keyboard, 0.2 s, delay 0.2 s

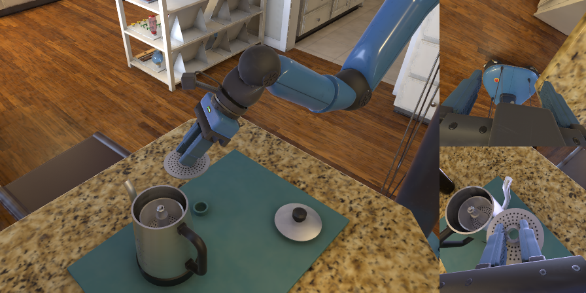R -72 491 542, -62 77 -17, -27 0 96, 23. L 504 648 332, 0 100 0, -88 0 48, 94. Base. Camera 1629, -1 66 75, 100 1 0

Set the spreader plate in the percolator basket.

R> a16 f5 s36 q1 x23
